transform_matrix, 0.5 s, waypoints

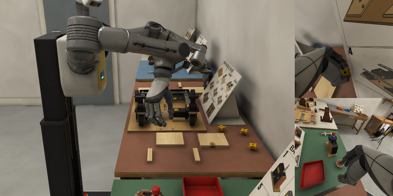R 429 -479 1073, 28 -5 -96, -63 -76 -15, 36, tips 14 24 134, 25 76 135, 6 77 135, -11 77 132. L 725 497 890, 0 0 -100, -63 -77 -1, 23, tips 15 -28 134, 26 -67 135, 7 -69 135, -11 -47 60. Base. Camera 402 -1508 1508, -4 94 -33, 100 3 -2
right matrix: 0.726 -0.628 0.279 0.429 -0.643 -0.764 -0.046 -0.479 0.242 -0.146 -0.959 1.073; gripper: 0.036; thumb: 0.014 0.024 0.134; index: 0.025 0.076 0.135; middle: 0.006 0.077 0.135; ring: -0.011 0.077 0.132
left matrix: 0.775 -0.633 0.003 0.725 -0.633 -0.775 0.005 0.497 -0.001 -0.006 -1.000 0.890; gripper: 0.023; thumb: 0.015 -0.028 0.134; index: 0.026 -0.067 0.135; middle: 0.007 -0.069 0.135; ring: -0.011 -0.047 0.060
base: 0.000 0.000 0.000

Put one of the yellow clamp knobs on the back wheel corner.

right matrix: 0.726 -0.628 0.279 0.429 -0.643 -0.764 -0.046 -0.479 0.243 -0.146 -0.959 1.073; index: 0.025 0.077 0.135
left matrix: 0.842 -0.540 0.007 0.652 -0.540 -0.842 -0.004 0.480 0.008 0.000 -1.000 0.928; gripper: 0.008; thumb: 0.017 -0.050 0.128; index: 0.024 -0.055 0.131; middle: 0.007 -0.060 0.131
